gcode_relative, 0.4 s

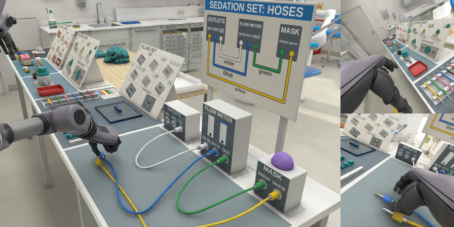R 294 -301 908, 21 22 -95, 85 -53 6, 28, tips 14 25 124, 22 69 126, 5 69 125, -11 40 66, -27 38 59. L 516 321 1141, 21 -10 -97, -66 -75 -6, 96, tips 15 12 123, 26 -105 124, 5 -106 125, -16 -106 122, -40 -102 103. Base. Camera -436 -866 1430, 84 37 -39, 40 -92 0

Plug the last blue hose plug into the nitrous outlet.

T1 G91 G1 X4.2 Y6.4 Z-19.2 A0.0 B0.0 C0.0 S28.6
